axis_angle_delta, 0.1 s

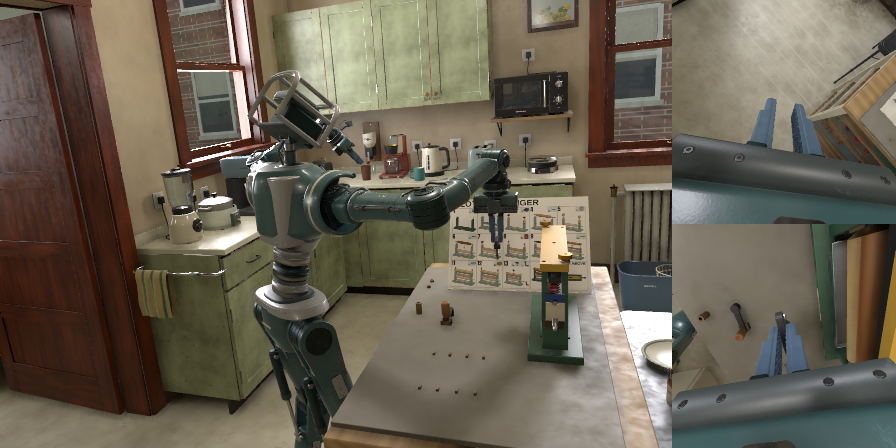R 384 -470 242, 0 0 -100, 60 -80 0, 7. L 531 392 386, 63 -16 -76, -25 -97 0, 20. Base. Camera -687 -1459 655, 49 84 -23, 85 -52 -10

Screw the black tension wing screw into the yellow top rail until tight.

right position: 0.2 -0.7 1.7; gripper: 0.5
left position: 0.0 0.0 0.0
base: 0.0 0.0 0.0
